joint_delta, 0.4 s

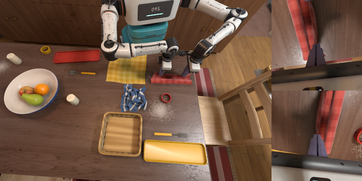R joints 86 13 -87 97 88 -92 11, 401 7 31, -3 1 -100, 96 -29 -3, 2. L joints 91 38 -93 103 92 -89 -43, 446 156 33, -3 1 -100, -96 29 3, 2. Torso joints 232. Base. Camera 815 -285 754, -41 12 -90, 24 97 2

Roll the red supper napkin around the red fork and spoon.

R499501529416562477419501 L517433499377560438446501
